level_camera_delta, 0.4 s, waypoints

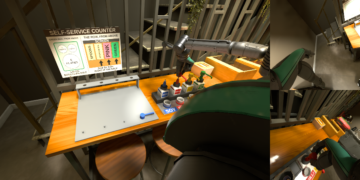R 276 337 635, -2 100 2, 73 0 68, 20, tips 15 28 124, 24 62 125, 6 63 125, -10 43 56, -22 42 51. L -492 -13 -126, 0 100 0, 71 0 -71, 96, tips 15 12 123, 21 -106 124, 4 -106 125, -13 -107 122, -28 -104 102. Base. Head -45 36. Camera 524, 0 59 81, 100 -1 0

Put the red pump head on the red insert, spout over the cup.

R500505500498498499485t501519494i498491497m500490496r500500500l500500500 L500500500 B500500500
